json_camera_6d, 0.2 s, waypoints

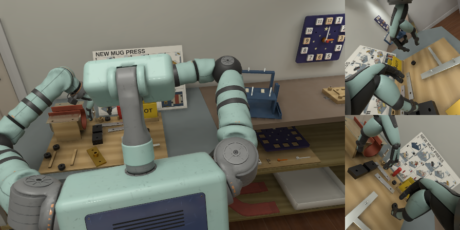R -146 3 1015, 3 83 55, -22 -53 82, 15, tips 13 20 104, 13 58 105, 5 36 63. L -276 -1 1033, 4 84 54, -82 34 -47, 62, tips 13 -2 105, 18 -77 106, 4 -78 106. Base. Camera 688, -3 -84 -54
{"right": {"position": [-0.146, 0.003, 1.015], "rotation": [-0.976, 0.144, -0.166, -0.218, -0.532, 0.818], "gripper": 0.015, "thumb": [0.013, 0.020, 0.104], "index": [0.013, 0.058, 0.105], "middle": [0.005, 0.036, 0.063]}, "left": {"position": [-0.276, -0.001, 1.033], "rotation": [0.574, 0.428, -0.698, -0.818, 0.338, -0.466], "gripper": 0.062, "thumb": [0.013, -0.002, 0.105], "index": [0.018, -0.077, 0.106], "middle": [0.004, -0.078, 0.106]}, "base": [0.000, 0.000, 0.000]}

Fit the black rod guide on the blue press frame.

{"right": {"position": [-0.157, 0.050, 1.005], "rotation": [-0.976, 0.143, -0.167, -0.218, -0.529, 0.820], "gripper": 0.015, "thumb": [0.013, 0.020, 0.105], "index": [0.013, 0.059, 0.105], "middle": [0.005, 0.036, 0.063]}, "left": {"position": [-0.302, 0.017, 1.073], "rotation": [0.367, 0.497, -0.786, -0.930, 0.222, -0.293], "gripper": 0.060, "thumb": [0.013, -0.005, 0.105], "index": [0.018, -0.076, 0.106], "middle": [0.004, -0.076, 0.105]}, "base": [0.000, 0.000, 0.000]}
